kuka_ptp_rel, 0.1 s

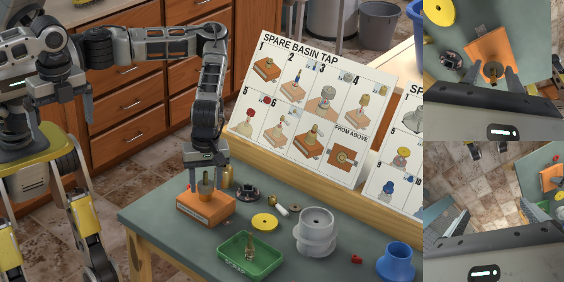R joints 121 16 -86 98 -59 98 -95, 341 -6 341, 0 0 -100, 0 100 0, 110. L joints 91 69 -103 110 86 -79 -163, 400 316 80, 0 0 -100, -43 -90 0, 53. Torso joints 394. Base. Camera 1459 -408 1052, -69 48 -55, 57 82 0

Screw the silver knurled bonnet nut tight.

L: PTP_REL {A1 -0.10, A2 0.01, A3 0.13, A4 0.01, A5 -0.04, A6 -0.04, A7 1.96}
